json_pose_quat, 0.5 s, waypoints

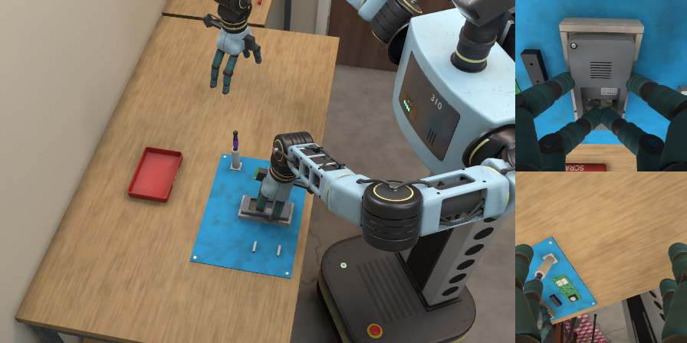R 427 -336 190, -1 0 -100, -81 -58 1, 112, tips 19 -66 131, 19 66 131, -19 65 131, -19 -66 131. L 448 -37 34, 21 -11 -97, 47 88 0, 41, tips 18 28 130, 19 -29 131, -19 -4 130, -19 5 130. Base. Camera 707 680 1135, -19 -59 -79, -95 31 0
{"right": {"position": [0.427, -0.336, 0.190], "rotation": [0.003, 0.889, -0.458, -0.003], "gripper": 0.112, "thumb": [0.019, -0.066, 0.131], "index": [0.019, 0.066, 0.131], "middle": [-0.019, 0.065, 0.131], "ring": [-0.019, -0.066, 0.131]}, "left": {"position": [0.448, -0.037, 0.034], "rotation": [0.115, 0.243, 0.963, -0.028], "gripper": 0.041, "thumb": [0.018, 0.028, 0.130], "index": [0.019, -0.029, 0.131], "middle": [-0.019, -0.004, 0.130], "ring": [-0.019, 0.005, 0.130]}, "base": [0.000, 0.000, 0.000]}

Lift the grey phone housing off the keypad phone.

{"right": {"index": [0.019, 0.066, 0.132], "middle": [-0.019, 0.066, 0.131]}, "left": {"position": [0.450, -0.038, 0.030], "rotation": [0.027, 0.245, 0.969, -0.005], "gripper": 0.026, "thumb": [0.019, 0.003, 0.121], "index": [0.019, 0.011, 0.113], "middle": [-0.019, 0.028, 0.104], "ring": [-0.019, -0.029, 0.104]}}
